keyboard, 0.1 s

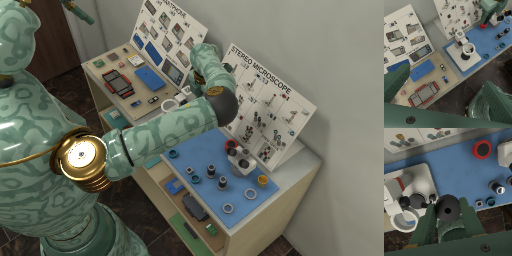R 39 912 803, 0 100 -1, 59 0 -81, 34. L -304 643 966, 60 80 4, -12 14 -98, 110. Base. Camera 1139, 0 80 61, 100 0 0

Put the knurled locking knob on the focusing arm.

R> a9 r2 w20 x10
